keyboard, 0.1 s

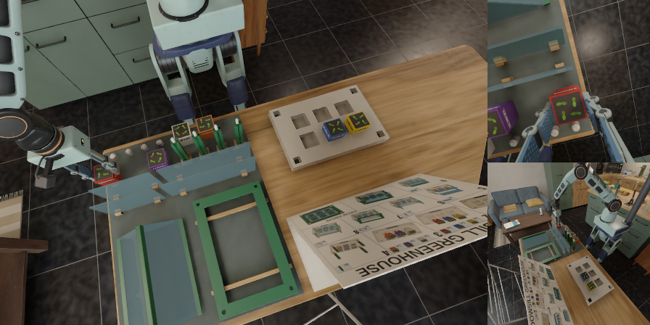R -424 594 218, 0 100 -1, -95 0 -30, 50. Base. Camera 673, -4 93 37, 100 4 0

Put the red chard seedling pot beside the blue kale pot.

> d1 r21 x10
